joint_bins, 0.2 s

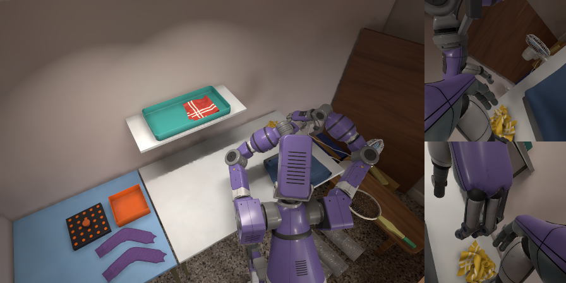R joints 152 52 -88 88 103 -66 -22, 625 -200 245, 29 -9 -95, 56 82 9, 60, tips 15 9 124, 21 84 125, 4 84 125, -12 85 122. L joints 130 4 -55 93 59 -92 17, 541 -129 246, 31 6 -95, -54 83 -12, 60, tips 15 -9 124, 21 -84 126, 4 -84 126, -13 -85 121. Torso joints 238. Base. Camera -418 371 1329, 67 -5 -74, -11 -99 -3

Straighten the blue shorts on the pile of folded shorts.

128 135 124 138 121 129 148 158 128 128 128 128 128 128 128 128 128 128 128 128 131 132 117 136 124 123 162 160 128 128 128 128 128 128 128 128 128 128 128 128 128 128 128 128
